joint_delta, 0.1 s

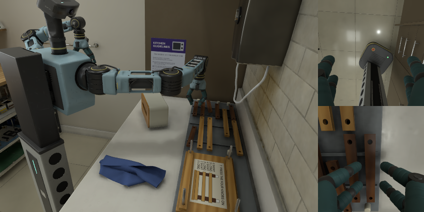R joints 89 57 -85 68 -92 93 76, 550 -418 74, 0 0 -100, -43 90 0, 29, tips 19 -23 131, 19 22 131, -19 22 131, -19 -22 131. L joints 128 75 -96 130 -61 107 -3, 321 260 222, 0 0 -100, 48 -88 0, 112, tips 19 66 131, 19 -66 131, -19 -66 131, -19 66 131. Torso joints 693. Base. Camera -402 -896 563, 71 55 -45, 62 -79 2

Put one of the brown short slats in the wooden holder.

R495496499495499494498499t500500500i500500500m500499500r500501500 B500500500
